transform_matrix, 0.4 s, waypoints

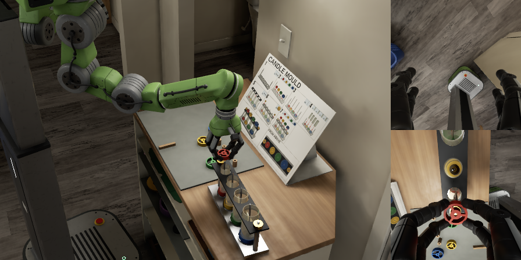R 365 -519 177, 0 0 -100, -97 25 0, 18, tips 19 -17 145, 18 17 146, -18 17 146, -18 -18 146. L 363 479 249, 0 0 -100, 61 -79 0, 126, tips 18 74 147, 18 -74 147, -18 -74 147, -18 74 147. Base. Camera -372 -1475 1200, 44 66 -61, 84 -55 0
right matrix: -0.250 -0.968 0.001 0.365 -0.968 0.250 0.000 -0.519 0.000 -0.001 -1.000 0.177; gripper: 0.018; thumb: 0.019 -0.017 0.145; index: 0.018 0.017 0.146; middle: -0.018 0.017 0.146; ring: -0.018 -0.018 0.146
left matrix: 0.791 0.612 -0.004 0.363 0.612 -0.791 -0.002 0.479 -0.004 -0.001 -1.000 0.249; gripper: 0.126; thumb: 0.018 0.074 0.147; index: 0.018 -0.074 0.147; middle: -0.018 -0.074 0.147; ring: -0.018 0.074 0.147
base: 0.000 0.000 0.000

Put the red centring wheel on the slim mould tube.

right matrix: -0.249 -0.968 0.005 0.361 -0.968 0.249 0.005 -0.532 -0.006 -0.004 -1.000 0.161; gripper: 0.003; thumb: 0.018 -0.011 0.143; index: 0.018 0.005 0.141; middle: -0.018 0.006 0.141; ring: -0.018 -0.006 0.141
left matrix: 0.791 0.612 -0.004 0.363 0.612 -0.791 -0.001 0.478 -0.004 -0.002 -1.000 0.249
